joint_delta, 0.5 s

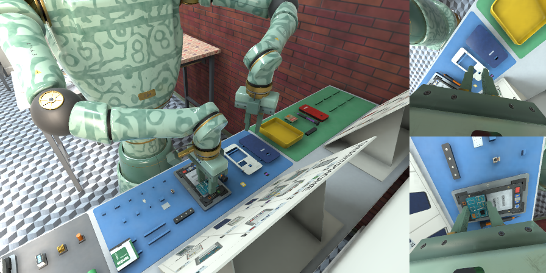R joints 67 6 -86 71 92 -99 6, 471 1 34, 1 -1 -100, -100 0 -1, 39. L joints 81 46 -94 108 103 -94 33, 434 204 112, 1 0 -100, 87 50 1, 20. Torso joints 369. Base. Camera 793 -236 542, -62 45 -64, 59 80 -1

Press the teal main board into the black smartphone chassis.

R496496500493494506496498 B500500500
